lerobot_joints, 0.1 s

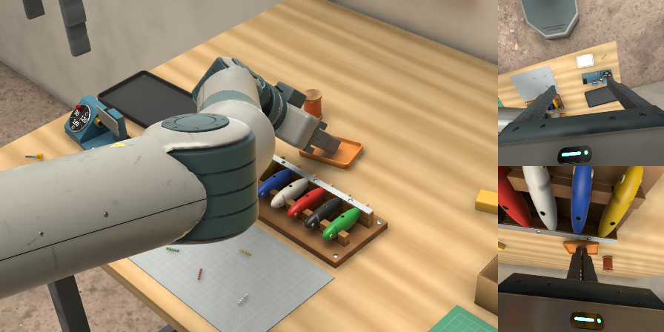R joints 77 3 -105 59 -141 49 -103, 866 46 24, 70 9 -71, -12 99 1, 3. L joints 98 45 -85 111 -81 98 -113, 559 228 269, 0 0 -100, 0 100 0, 128. Torso joints 713. Camera 224 -736 770, 42 67 -61, 81 -59 -8
{"right_j1.pos": 77.2, "right_j2.pos": 3.1, "right_j3.pos": -104.6, "right_j4.pos": 59.4, "right_j5.pos": -140.7, "right_j6.pos": 49.1, "right_j7.pos": -103.0, "right_grip.pos": 2, "left_j1.pos": 98.3, "left_j2.pos": 44.9, "left_j3.pos": -84.9, "left_j4.pos": 110.8, "left_j5.pos": -80.7, "left_j6.pos": 98.1, "left_j7.pos": -113.1, "left_grip.pos": 100, "t1.pos": 713.0}

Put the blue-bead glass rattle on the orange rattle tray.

{"right_j1.pos": 77.2, "right_j2.pos": 3.0, "right_j3.pos": -104.6, "right_j4.pos": 59.2, "right_j5.pos": -140.6, "right_j6.pos": 49.1, "right_j7.pos": -103.1, "right_grip.pos": 12, "left_j1.pos": 98.3, "left_j2.pos": 44.9, "left_j3.pos": -84.9, "left_j4.pos": 110.8, "left_j5.pos": -80.7, "left_j6.pos": 98.1, "left_j7.pos": -113.1, "left_grip.pos": 100, "t1.pos": 712.9}
